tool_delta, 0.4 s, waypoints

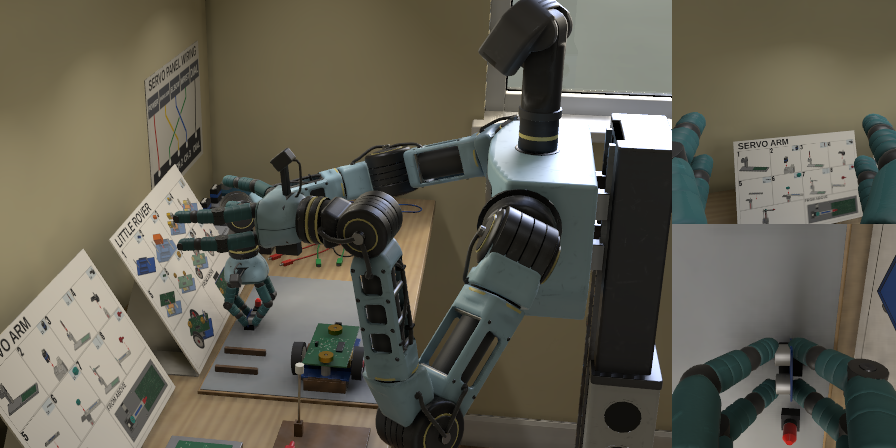R -163 945 1868, 9 100 -1, -98 9 15, 6, tips 19 -11 130, 19 11 130, -19 11 130, -19 -11 130. L -161 495 1276, -93 7 37, 37 -3 93, 112, tips 19 66 131, 19 -66 131, -19 -66 131, -19 66 131. Base. Camera 980, 0 37 93, 100 0 0

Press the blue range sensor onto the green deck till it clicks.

R500496498489500500494t500525486i500463471m500463472r500537473 L500501500500500500500 B500500500
